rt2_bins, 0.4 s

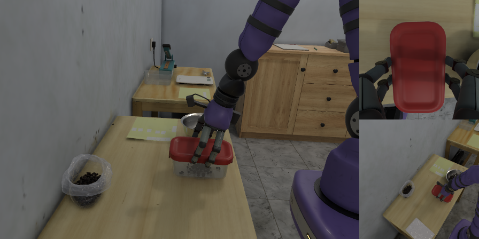R 373 -201 75, 30 -12 -95, 1 -99 13, 91, tips 19 -55 147, 18 52 147, -18 52 147, -18 -55 146. Camera 416 533 451, 2 -93 -37, -100 -4 4

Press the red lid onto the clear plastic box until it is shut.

0 130 124 125 144 131 128 101 128 128 128 128 128 128 128 128 128 128 128 128
